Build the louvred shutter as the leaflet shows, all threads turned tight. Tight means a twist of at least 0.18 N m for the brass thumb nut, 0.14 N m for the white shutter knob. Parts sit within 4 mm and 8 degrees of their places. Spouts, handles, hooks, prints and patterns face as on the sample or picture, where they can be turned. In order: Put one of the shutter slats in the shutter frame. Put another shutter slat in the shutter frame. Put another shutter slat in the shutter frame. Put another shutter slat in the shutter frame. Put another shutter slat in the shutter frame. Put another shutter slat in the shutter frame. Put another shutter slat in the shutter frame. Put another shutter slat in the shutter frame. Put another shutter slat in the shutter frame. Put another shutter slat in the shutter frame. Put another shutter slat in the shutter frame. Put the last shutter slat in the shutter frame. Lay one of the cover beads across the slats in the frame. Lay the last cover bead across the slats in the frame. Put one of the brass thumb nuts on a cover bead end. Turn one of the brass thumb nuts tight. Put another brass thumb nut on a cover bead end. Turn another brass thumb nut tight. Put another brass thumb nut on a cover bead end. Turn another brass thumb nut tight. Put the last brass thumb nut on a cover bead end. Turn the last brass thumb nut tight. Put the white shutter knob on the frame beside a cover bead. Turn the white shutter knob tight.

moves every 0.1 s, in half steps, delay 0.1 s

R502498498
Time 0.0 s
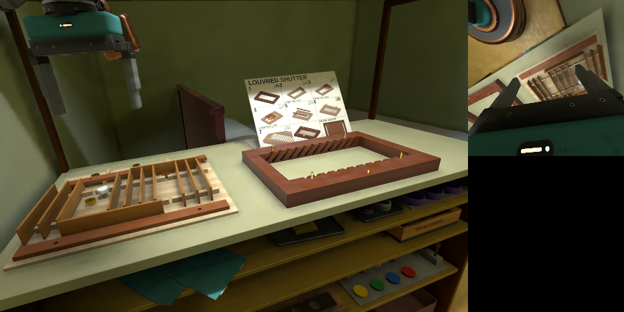C521 R445517344500600500400500496110

E490495
E467482
E441467
E426459
E434463
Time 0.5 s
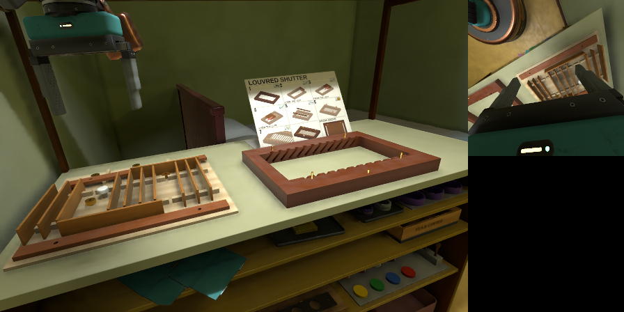C521 R445518344500600500400500496110

hold
hold
hold
hold
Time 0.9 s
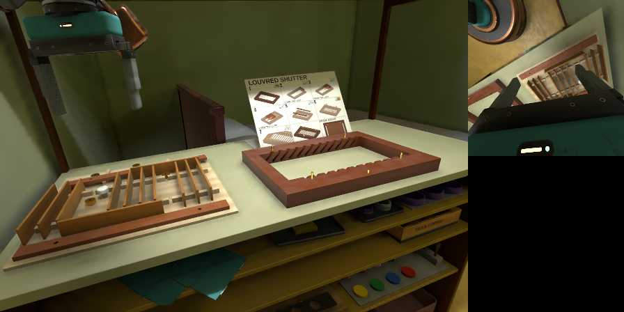C521 R445518344500600500400500496110

hold
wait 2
E506500
E526500
E557500
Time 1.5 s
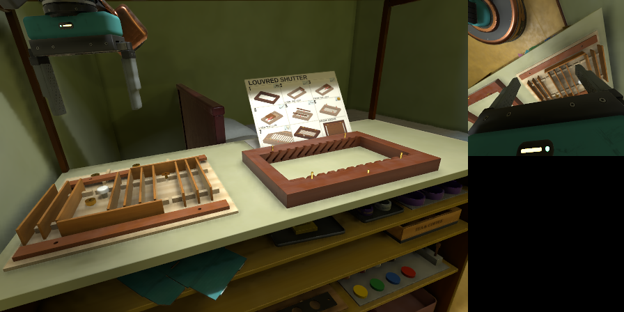C521 R445518344500600500400500496110

E592500
E624500
E645500
E653500
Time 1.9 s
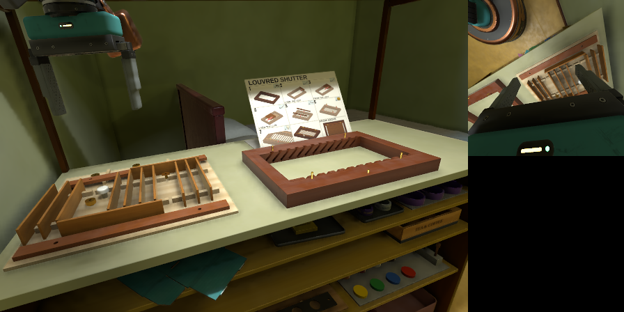C521 R445518344500600500400500496110

E646500
E627500
E596500
E558500
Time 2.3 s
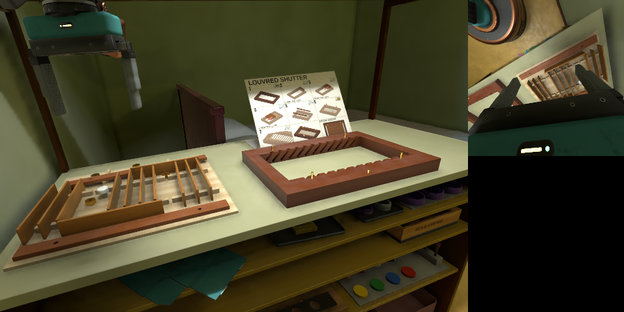C521 R445518344500600500400500496110

hold
hold
hold
hold
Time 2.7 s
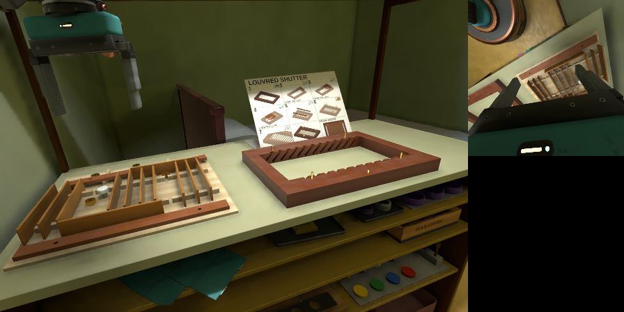C521 R445518344500600500400500496110

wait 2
E497502
E479515
E449537
E417561
E396576
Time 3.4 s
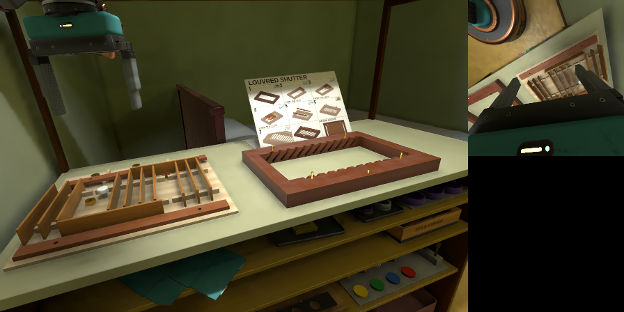C521 R445518344500600500400500496110

E396576
E417560
hold
hold
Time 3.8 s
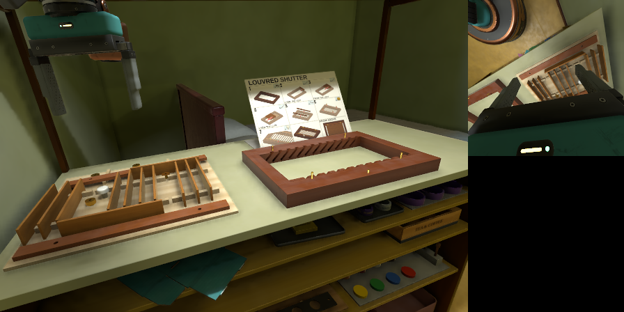C521 R445518344500600500400500496110

hold
hold
hold
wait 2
R494502502500500500460
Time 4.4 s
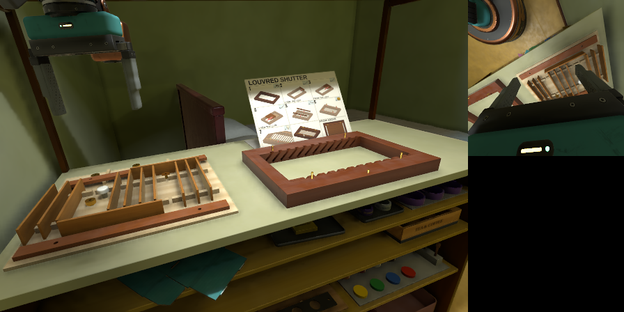C521 R445518344500600500400500496110

R482510507500498500460
R457526518500496500460
R437540527500492500460
R414554538500490500460
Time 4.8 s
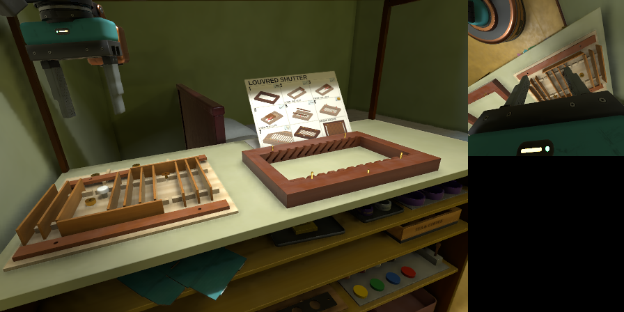C521 R441520346500600500400500494059

R403562544500488500472
R396568548500488502500
R393570548502488502500
R392570548502490502500
